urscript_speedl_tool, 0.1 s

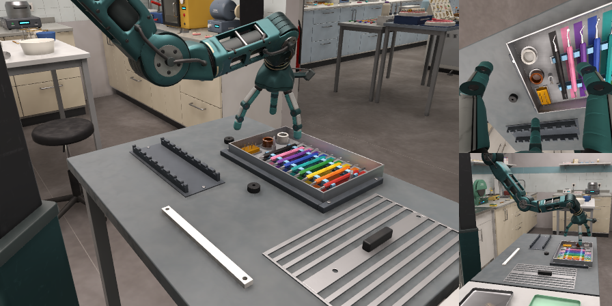R 94 328 901, -9 99 8, -21 6 -98, 148, tips 0 -86 153, 72 42 153, -72 42 153. Base. Camera 402, -1 42 91, 100 2 0

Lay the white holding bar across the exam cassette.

speedl(in_tool([-0.006, 0.019, -0.030, 0.00, 0.00, 0.00]), a=5)
rq_move(16)
set_thumb([0.000, 0.059, 0.000])
set_index([-0.047, -0.026, 0.001])
set_middle([0.047, -0.026, 0.001])
set_base([0.000, 0.000, 0.00])
